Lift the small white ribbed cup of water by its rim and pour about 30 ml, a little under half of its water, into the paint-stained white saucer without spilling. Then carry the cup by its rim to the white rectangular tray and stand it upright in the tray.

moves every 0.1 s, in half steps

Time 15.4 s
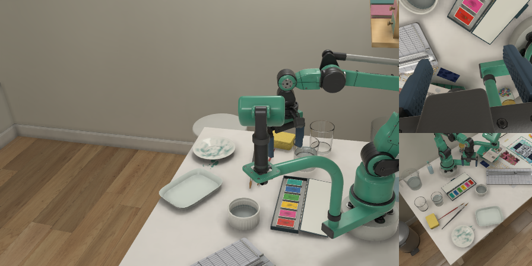C529 R541643479500600500588500547076

R500500500500500500495
R496504499500498500500
R487510496500494502490
R481518495503486504500
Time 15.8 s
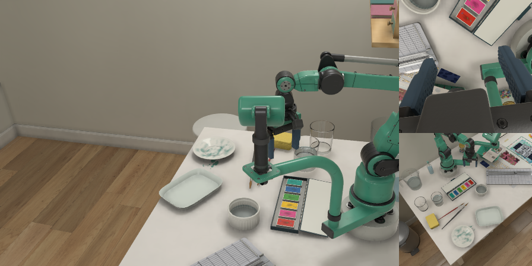C529 R540644478499600500587501549066

R477522494505478505495
R475526495505470507500
R477526494506466509495
R479526496508464509500
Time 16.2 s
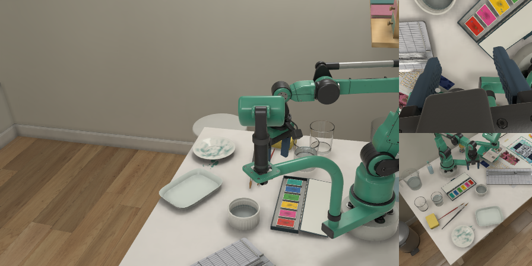C529 R535650477493600504574503567056

R481524495508464509495
R483524497506464509500
R485524497506462509495
R485524497508462509500
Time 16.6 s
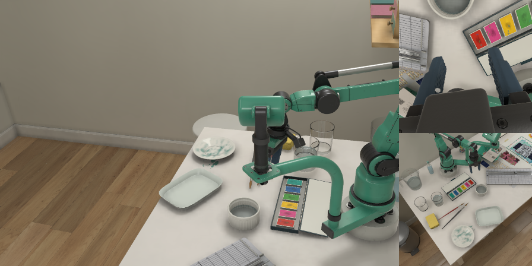C529 R531655476486599506554503584046

R485524497508464509495
R485524497506464509500
R487524494506464509494
R485524495508464509500
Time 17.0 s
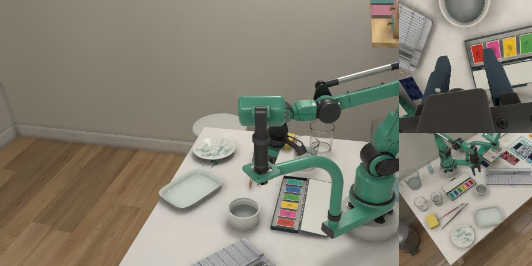C529 R528660475478597506530501595035

R485526497508464509495
R485528497505464507500
R485530497506462509500
R485532495506464509500
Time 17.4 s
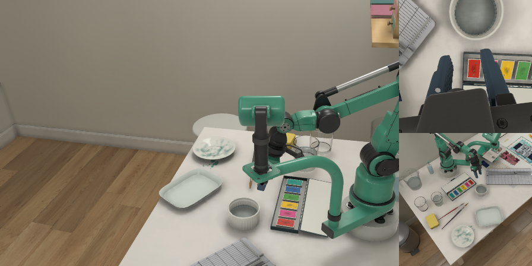C529 R525666475471595503504498600030

R485536495508464509500
R481546495507468507500
R477558494505474505500
R479556496503484504500
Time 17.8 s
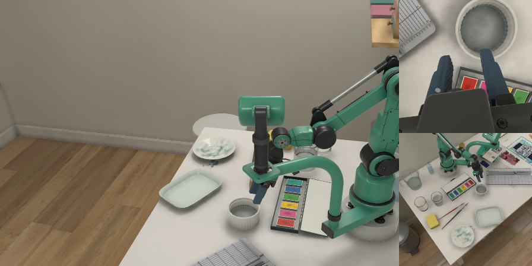C529 R521676474466594501483493598030

R486542499
R492524499
hold
hold
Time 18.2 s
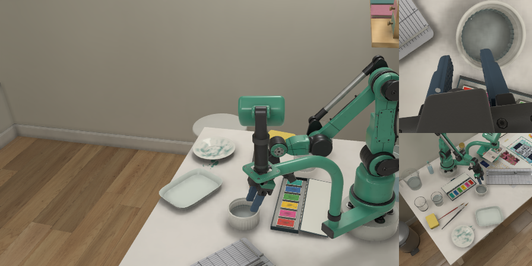C529 R519681473465594501482493598030

R500500500
R498506498
R495514497
R493526493
R490538492
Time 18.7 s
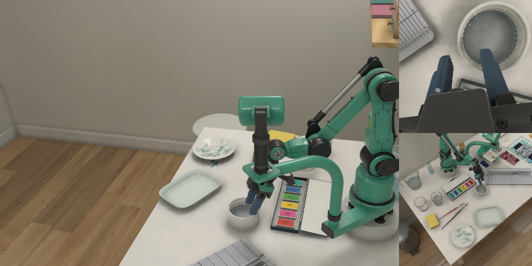C529 R518684473465594501482493598030

R488544492
R487542496
R487532498
R492522499
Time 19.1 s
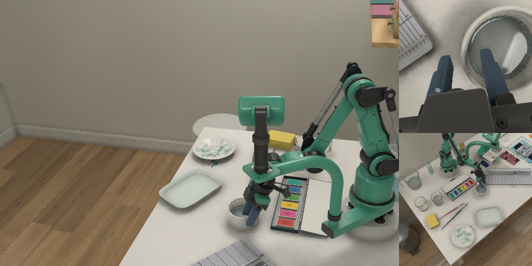C529 R516692472465594501482493598030

hold
hold
R500500500
R500500500500500500470
hold
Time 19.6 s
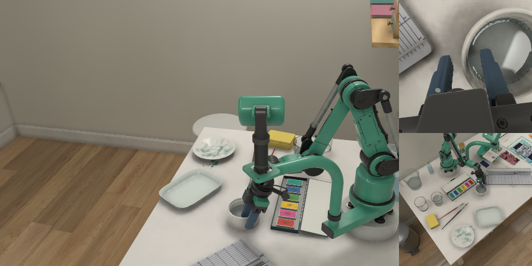C529 R516693472465594501482493598030

hold
hold
hold
hold
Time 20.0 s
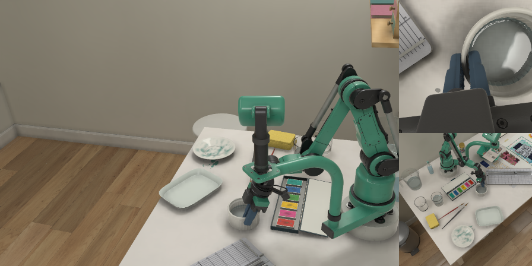C529 R516693472465594500482493598007

hold
hold
R500492500
R498484502
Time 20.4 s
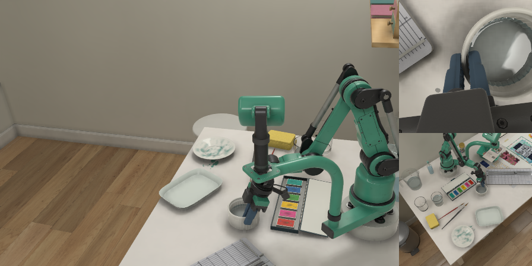C529 R516692472465594500482493598007

R496470511
R494458521500502500500
R486454545500506500500
R475462566500512500500
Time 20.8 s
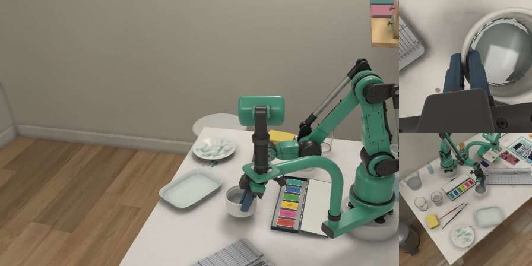C529 R513684478466594501485494599007

R468472581500518502500
R468482589502520502500
R466488594502520500500
R466492594500520500500
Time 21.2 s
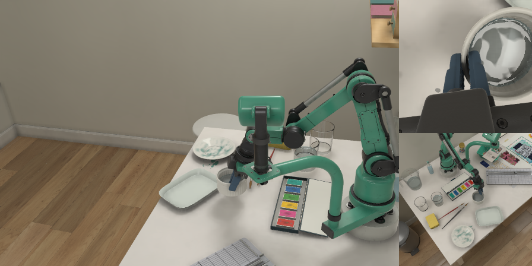C529 R506681496466594506498494600007

R466496594500518502500
R466498594499518504500
R466500592497516507500
R466500594498516509500
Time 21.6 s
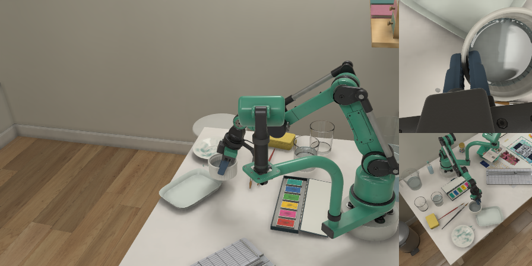C529 R499681515464593508510496599007

R466500594498514509500
R468502591496512509500
R468504589496512509500
R471504585496510509500
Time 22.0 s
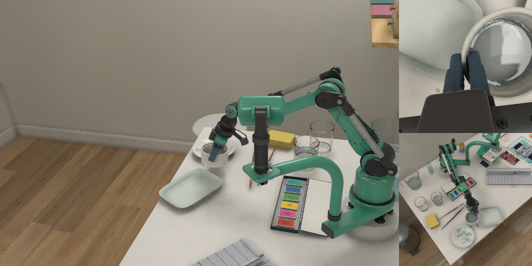C529 R493682534459591508519500598007

R477504571497508507500
R482504556499504504500
R486504537500502502500
R492502524
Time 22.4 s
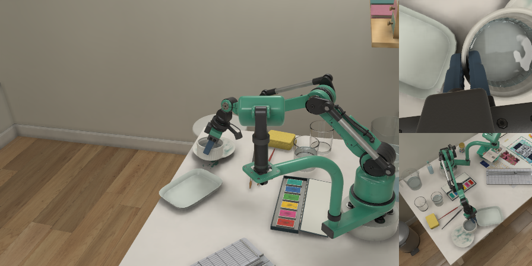C529 R489683544457590508522502598007

R496500511
hold
hold
hold
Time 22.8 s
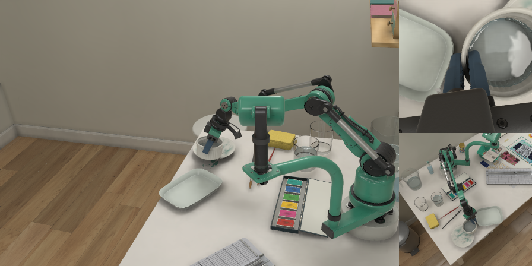C529 R489683545457590508522502598007

hold
hold
R500498502
R497496507499500506500
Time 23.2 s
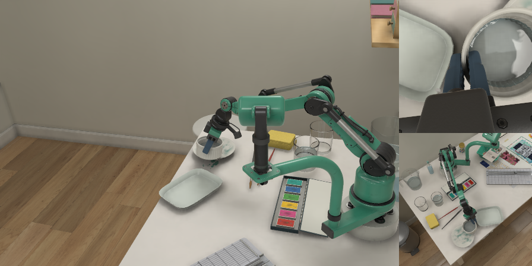C529 R489683546457590508522502598007

R496494513496500511500
R494492521493500516500
R493494530491500520500
R490498536490500522500
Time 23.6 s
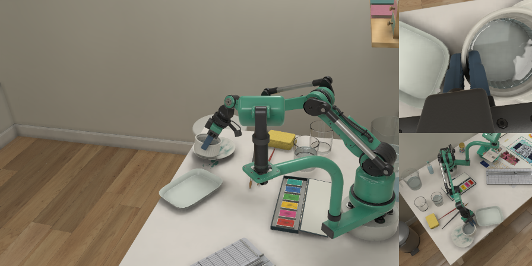C529 R487682550446584502521511597007

R491500538488500523500
R494502534490502522500
R497506529491502520500
R497504519493500518500
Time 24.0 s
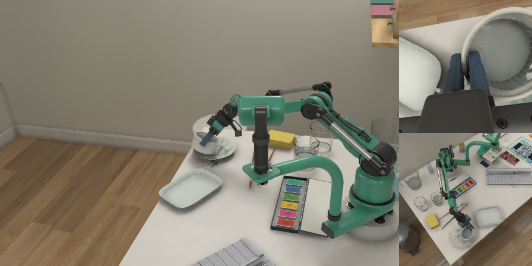C529 R486683557434575497519521596007

R498502513492500514500
R501498506494500511500
R501496504496500509500
R500496502498500509500
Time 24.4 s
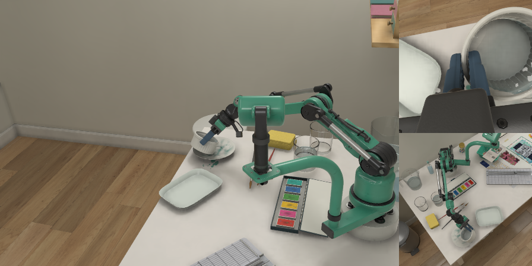C529 R486682558428569493517527595007

R502496502497500507500
R502494502497500507500
R502494502496500509500
R502494502496500511500
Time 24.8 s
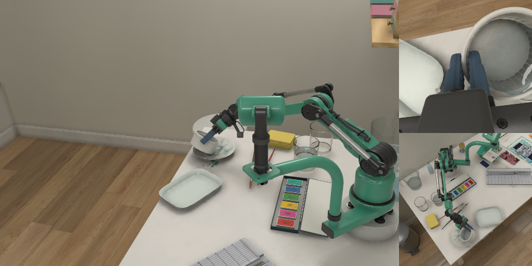C529 R486682559424565491515531594007

R504494501496500511500
R504494501494500511500
R504494501494500511500
R502494502494500511500
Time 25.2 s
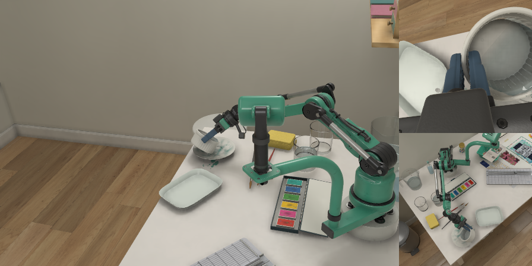C529 R487680559419558489513536593007

R502494502496500511500
R502494502496500513500
R505494503494500513500
R505494503494500511500
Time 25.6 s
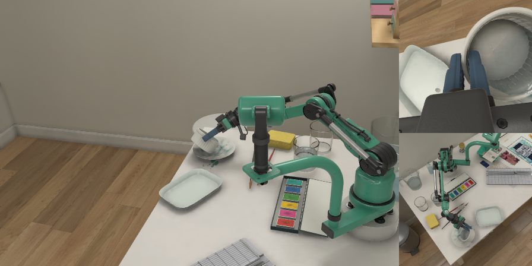C529 R488679559415550486510541591007

R504496501496500509500
R502496500497500507500
R500498500499500504500
hold
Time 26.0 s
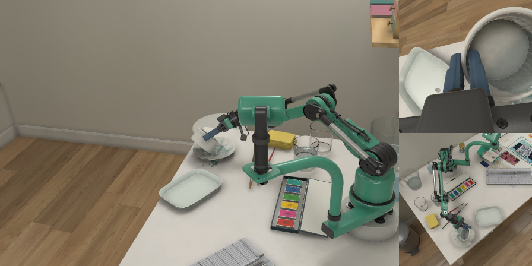C529 R488679559413547486508543590007

hold
hold
hold
hold
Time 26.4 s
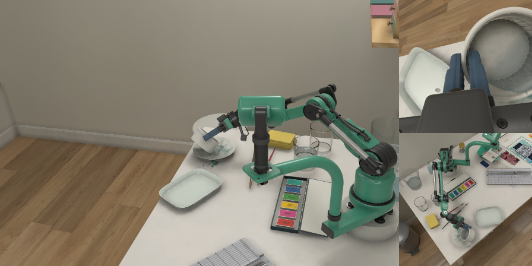C529 R488679559413547486508543590007

hold
R498500500503500493500
R496500499508500486500
R493500495512500477500
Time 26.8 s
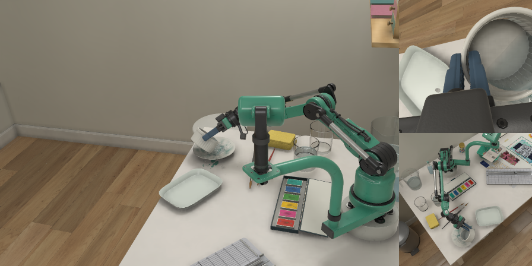C529 R487679559416553487511539591007

R493498495513500473500
R493498497515500471500
R493498497515500473500
R493498497516500475500
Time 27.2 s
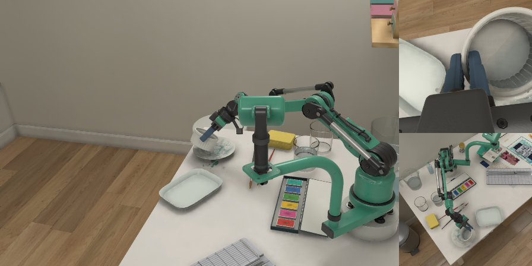C529 R486679558429570494517526595007

R495496497512500477500
R497496492507500484500
R495498485504500491500
R493500471506500491500
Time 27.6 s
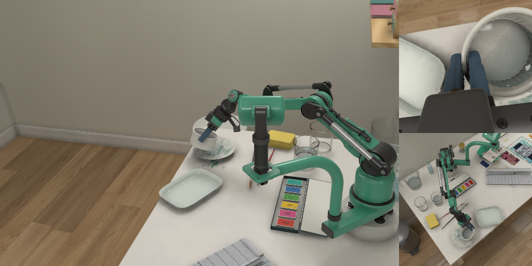C529 R485679556436577498520519596007

R487500454507502484500
R482502436509504480500
R478506423510504476500
R476508415512506475500
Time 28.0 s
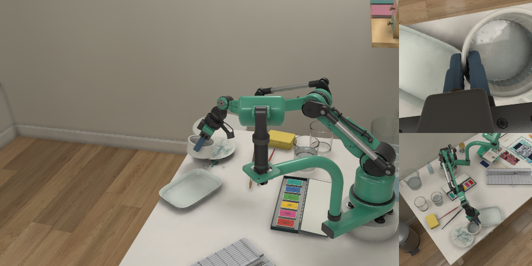C529 R481680542449586504525510596007

R476508413512506475500
R475508409510506478500
R477510409511506480500
R478512413509506482500
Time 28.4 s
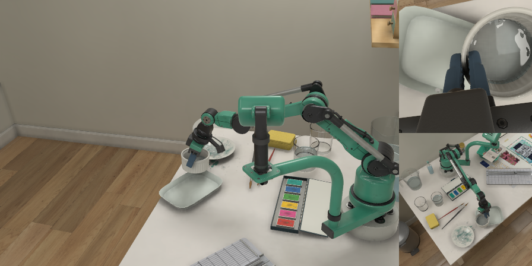C529 R476682524463592514530498595007

R477512417507506484500
R478512427504504489500
R483510442503502495500
R491508461502502498500
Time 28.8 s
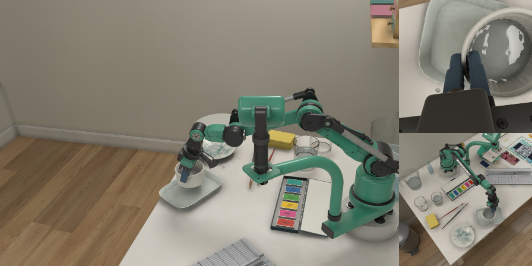C529 R473684510470594517532493594007

R494506477
hold
R500500498
hold
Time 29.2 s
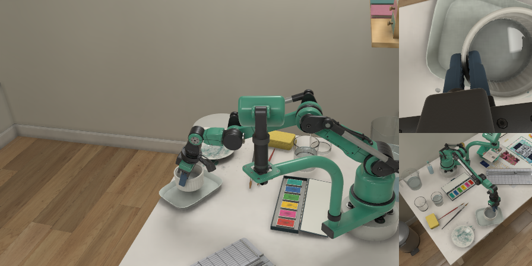C529 R472685508470594517533493594007

hold
hold
hold
hold
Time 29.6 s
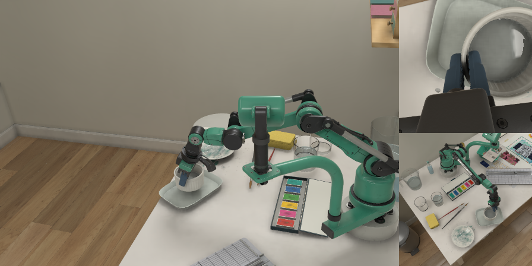C529 R472685508470594517533493594007

R500506500
R500514500
R500524500
R500530500
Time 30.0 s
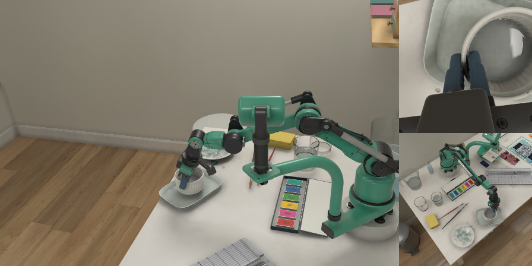C529 R472689508470594517533493594007

R500528500
R500518500
R500508500
hold
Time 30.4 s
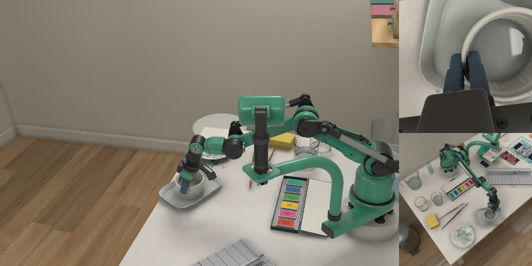C529 R472692508470594517533493594007

hold
R500502500500500500524
hold
hold
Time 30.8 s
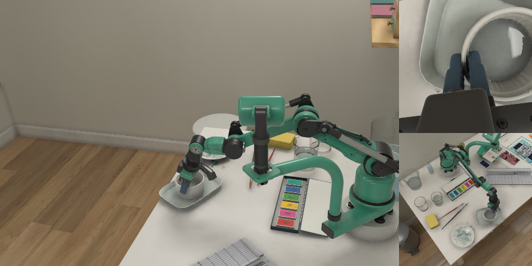C529 R472692508470594517533493594008

hold
hold
hold
hold
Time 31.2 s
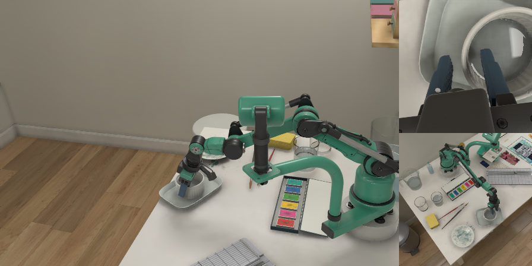C529 R472692508470594517533493594031

R502494500
R506484497
R513470494
R523456490
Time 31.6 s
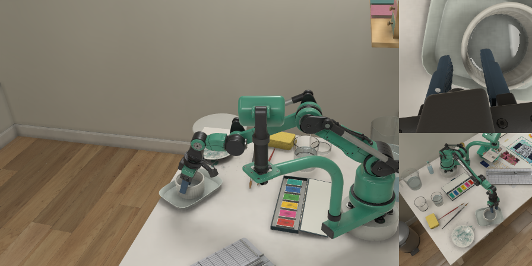C529 R474688507470594517533493594031

R536446485
R545440481
R549446481
R548458483
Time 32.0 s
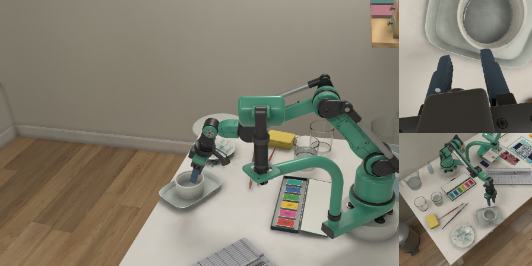C529 R483677503470594517533493594031

R538472487
R525484491
R511492496
hold
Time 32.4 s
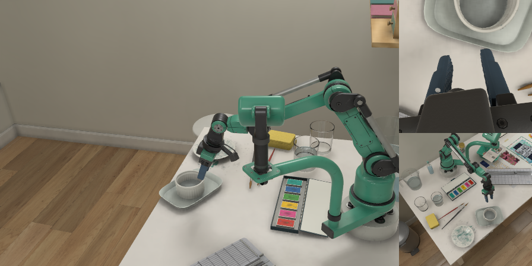C529 R488673502470594517533493594031

hold
hold
hold
hold
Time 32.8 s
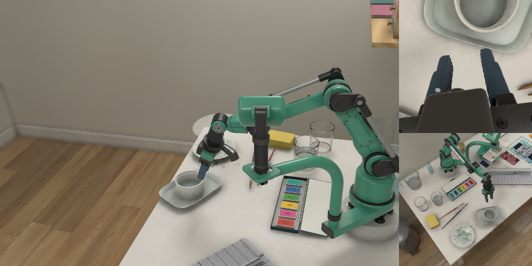C529 R488673502470594517533493594031

hold
hold
hold
hold
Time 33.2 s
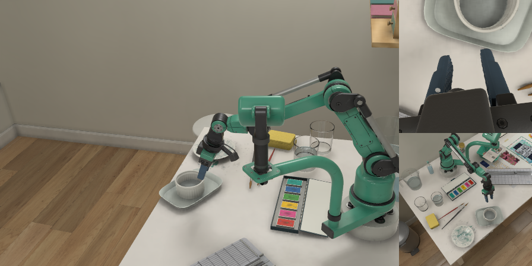C529 R488673502470594517533493594031

hold
hold
hold
hold
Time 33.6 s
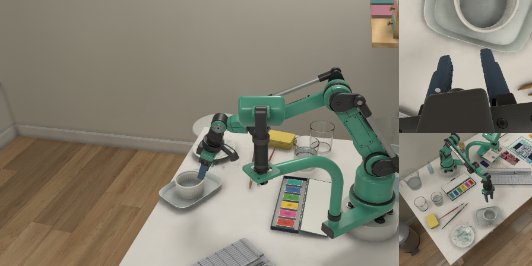C529 R488673502470594517533493594031

hold
hold
hold
hold
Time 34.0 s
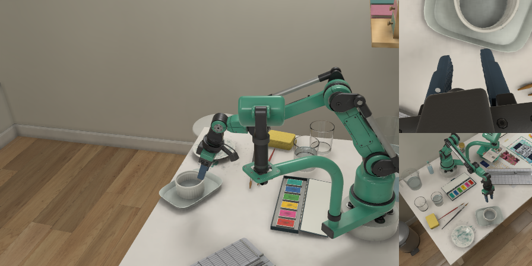C529 R488673502470594517533493594031

hold
hold
hold
hold
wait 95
done
